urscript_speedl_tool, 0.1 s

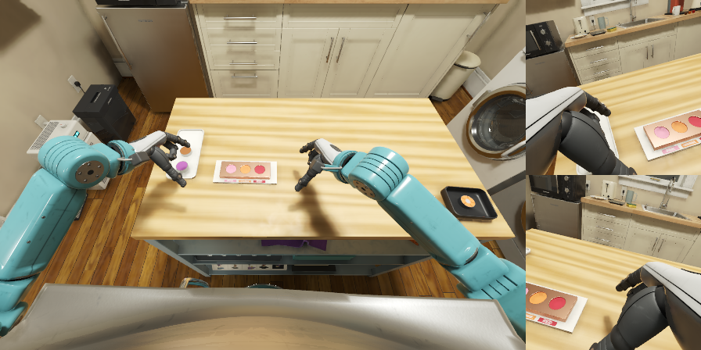R 99 460 313, -49 87 9, 18 0 98, 72, tips 16 -12 123, 15 106 124, 6 44 74. L -197 439 315, 50 86 5, 10 0 -100, 72, tips 15 12 123, 15 -106 123, 6 -44 74. Camera 556, 0 85 53, 100 0 0

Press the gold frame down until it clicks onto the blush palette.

halt
